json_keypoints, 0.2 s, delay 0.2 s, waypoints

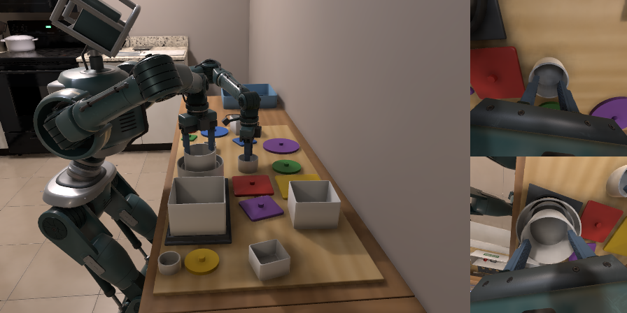R 330 -4 174, 0 0 -100, 76 65 0, 74. L 470 193 73, 0 0 -100, 9 100 0, 37. Base. Camera 570 -1016 625, -11 90 -42, 99 12 0
{"right": {"points": [329.9, -4.2, 294.1, 294.3, -34.5, 174.1, 365.5, 26.3, 174.2]}, "left": {"points": [470.0, 192.9, 193.2, 472.2, 221.3, 73.2, 466.9, 164.8, 73.2]}, "base": [0.0, 0.0, 0.000]}

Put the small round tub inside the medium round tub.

{"right": {"points": [330.2, -5.0, 253.5, 293.5, -35.7, 133.4, 366.7, 26.8, 133.6]}, "left": {"points": [469.5, 193.3, 181.8, 471.3, 221.5, 61.8, 466.5, 165.1, 61.8]}, "base": [-0.6, -0.1, 0.000]}
